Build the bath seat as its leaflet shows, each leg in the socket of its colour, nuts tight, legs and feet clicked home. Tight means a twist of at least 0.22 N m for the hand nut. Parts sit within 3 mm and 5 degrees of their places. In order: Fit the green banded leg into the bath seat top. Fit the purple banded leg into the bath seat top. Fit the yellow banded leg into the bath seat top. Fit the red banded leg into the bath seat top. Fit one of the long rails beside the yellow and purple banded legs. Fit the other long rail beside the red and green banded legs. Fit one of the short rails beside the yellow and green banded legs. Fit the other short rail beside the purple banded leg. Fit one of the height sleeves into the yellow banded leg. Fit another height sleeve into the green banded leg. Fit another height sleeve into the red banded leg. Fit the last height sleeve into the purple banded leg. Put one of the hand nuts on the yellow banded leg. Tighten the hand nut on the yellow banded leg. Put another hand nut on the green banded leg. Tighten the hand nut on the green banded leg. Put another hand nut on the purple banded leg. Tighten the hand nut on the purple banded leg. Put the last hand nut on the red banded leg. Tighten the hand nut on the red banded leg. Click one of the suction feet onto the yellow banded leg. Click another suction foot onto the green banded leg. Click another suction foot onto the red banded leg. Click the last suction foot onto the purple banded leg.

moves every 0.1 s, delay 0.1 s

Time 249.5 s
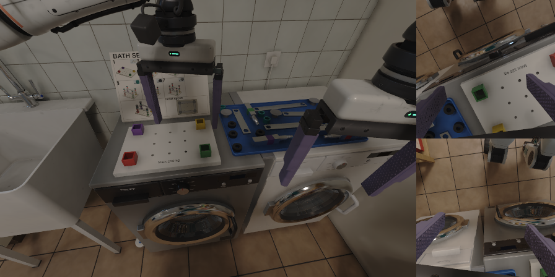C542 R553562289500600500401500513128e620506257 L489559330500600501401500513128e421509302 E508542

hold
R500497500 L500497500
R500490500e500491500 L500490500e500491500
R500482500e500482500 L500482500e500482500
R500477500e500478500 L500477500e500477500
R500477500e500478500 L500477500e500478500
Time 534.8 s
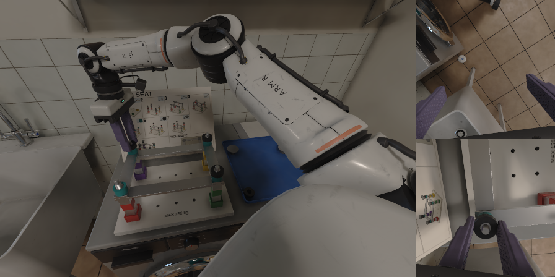C537 R437587355500600500488500401036e507511328 L401561243499600500473500404128e391515172 E454537

R500500499500513500500e492484486
R500500500500508500500
hold
hold
R500500500500500500510
R500500500500500500507
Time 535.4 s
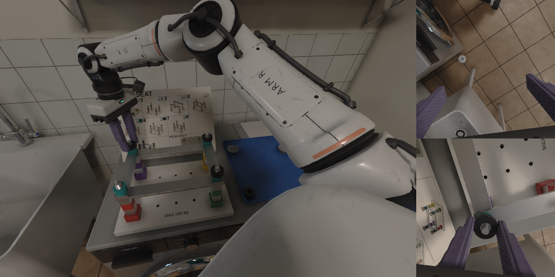C537 R437586355500600500475500403036e505507325 L401561243500600500473500404128e391515172 E454537

hold
hold
hold
hold
R500500500500493500500
R500500500500473500500e505509509
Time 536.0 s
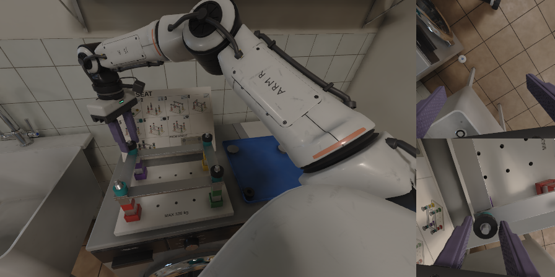C537 R437586355500600500477500403043e505507325 L401561243499600500473500404128e391515172 E454537

R500500500500456500500e508517515
R500500501500450500500
R500500501500449500500
R500500500500448500500
R500500500500448500500
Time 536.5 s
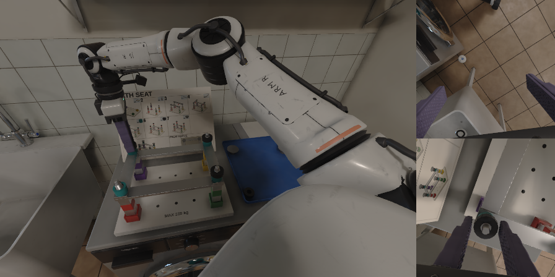C537 R437587355500600500557500418043e508513330 L401561243499600500473500404128e391515172 E454537

R500500500500448500500
R500500500500449500500
R500500500500449501500
R500500500500448501500
R500501500500448500500
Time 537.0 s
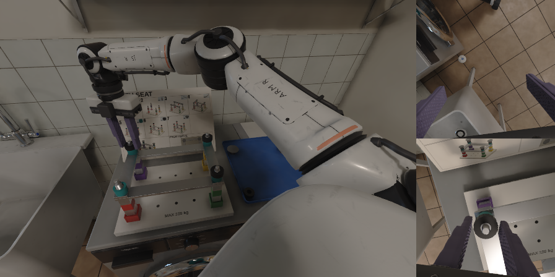C537 R438587355500600500600500502043e509516332 L401561243500600500473500404128e391515172 E454537

R500500500500448500500
R500500500500448500500
R500500500500449500500
R500500500500449500500
R500500500500448501500e502500501
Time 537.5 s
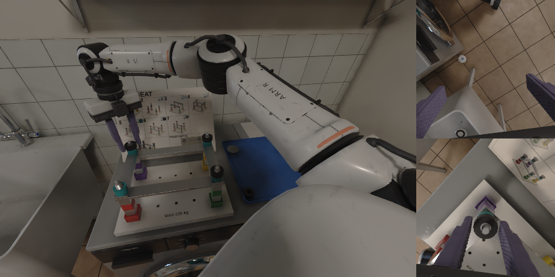C537 R437587355501600500554500584043e509518333 L401561243499600500473500404128e391515172 E454537

R500500500500448501500
R500500500500448500500
R500500500500448500500
R500500500500448500500
R500500500500449500500
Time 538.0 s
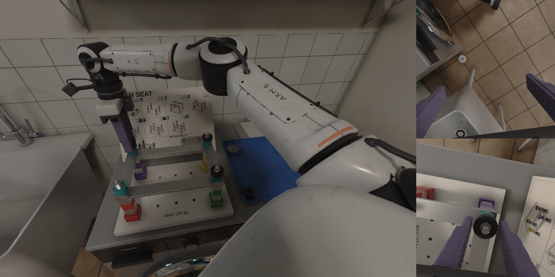C537 R437586355500600500460500592043e510520333 L401560243500600500473500404128e391515172 E454537

R500501500500449500500
R500500500500448500500
R500500500500448500500
R500500500500448500500
R500500500500449500500
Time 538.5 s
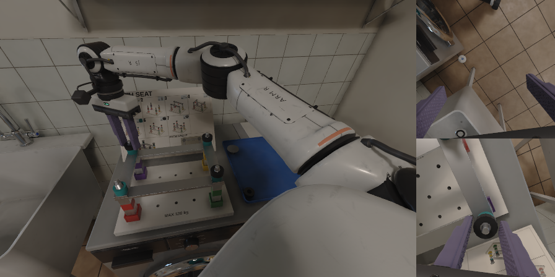C537 R437586355500600500400500508043e509522334 L401560243499600500473500404128e391515172 E454537

R500500500500449500500e500499500
R500500500500455500500
R500500500500474500500
hold
hold
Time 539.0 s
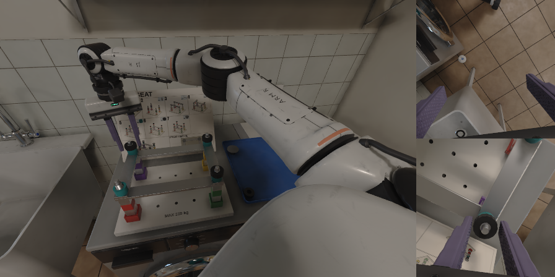C537 R437587355500600500414500448043e509522334 L401561243499600500473500404128e391515172 E454537

R500500500500500500460
R500500500500500500460
R500500500500500500460
R500500500500500500460
R500500500500501500500
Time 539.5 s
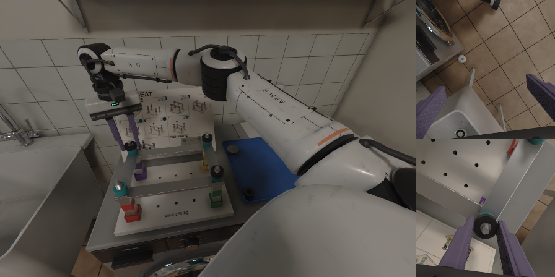C537 R437587355500600500414500448036e509522334 L401561243500600500473500404128e391515172 E454537

R500500500500517500500
R500500500500538500500
R500500500500550500500
R500500500500554500500
R500500500500554500500
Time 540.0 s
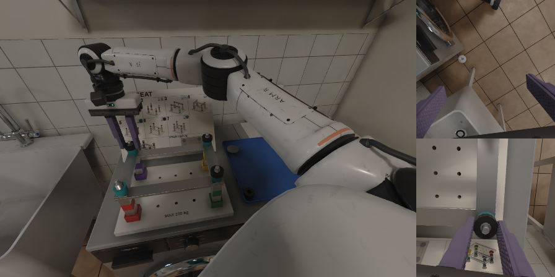C537 R437587355500600500401500514036e510522334 L401561243499600500473500404128e391515172 E454537

R500500500500554499500
R500500500500554499500
R500500500500554500500e499494498
R500500500500554500500
R500500500500554500500
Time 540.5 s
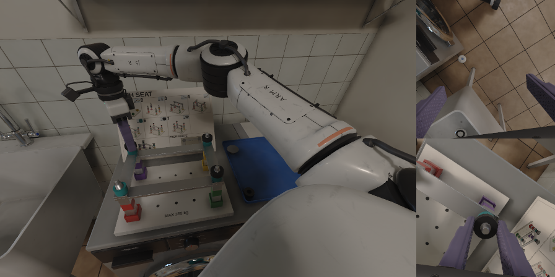C537 R437587355500600500460500592036e510519333 L401561243499600500473500404128e391515172 E454537

R500500500500555500500
R500500500500555500500
R500500500499554500500
R500500500499554500500
R500500500500554500500e498493497
